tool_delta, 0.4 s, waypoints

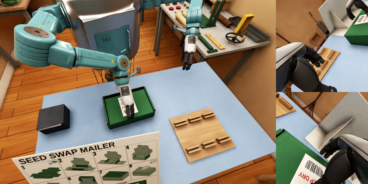R -41 571 297, 1 99 -11, 20 -11 -97, 82, tips 15 -7 123, 21 90 126, 4 90 125. L 244 485 522, -2 98 -21, 9 21 97, 64, tips 15 -7 124, 21 -86 125, 4 -86 126. Base. Camera 667, 0 82 57, 100 0 0

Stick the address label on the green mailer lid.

R500470497511502486491t500509501i500500500m500500500 L500500500499501500500t500500500i500500500m500500500 B500500500
